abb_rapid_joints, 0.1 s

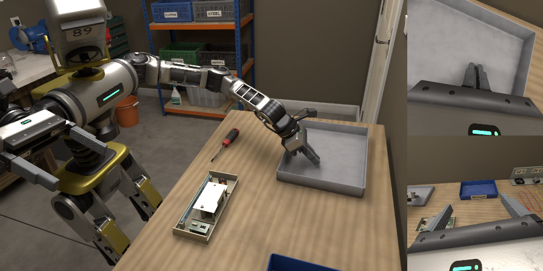R joints 83 120 -43 143 -88 53 27, 342 -359 345, 91 2 -42, 9 -99 14, 110. L joints 73 28 -80 67 -137 60 55, 681 200 29, 64 9 -77, 13 -99 -1, 7. Torso joints 388. Base. Camera 719 -639 622, -38 77 -51, 91 39 -10
T_ROB_R: MoveAbsJ [82.9,120.1,-43.4,142.9,-87.9,52.9,26.5], vmax, fine, tool0;
T_ROB_R: g_MoveTo 110.0;
T_ROB_L: MoveAbsJ [72.9,27.9,-79.7,67.0,-136.9,60.2,55.5], vmax, fine, tool0;
T_ROB_L: g_MoveTo 7.3;
Set_torso [387.8];
Set_base [0.0,0.0,0.0];

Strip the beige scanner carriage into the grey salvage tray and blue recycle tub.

T_ROB_L: MoveAbsJ [72.1,27.8,-79.9,66.7,-137.3,59.3,55.9], vmax, fine, tool0;
T_ROB_L: g_MoveTo 0.3;
